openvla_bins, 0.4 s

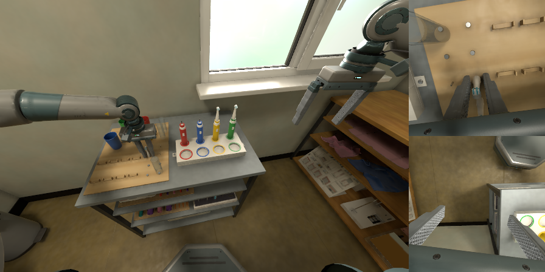R 380 -53 461, 0 72 70, -100 1 -1, 128. L -266 88 652, 0 71 70, -98 13 -14, 26. Base. Camera 1323, 0 -71 -70

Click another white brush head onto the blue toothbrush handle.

128 128 128 128 128 128 255 129 124 125 128 128 128 0 128 128 128
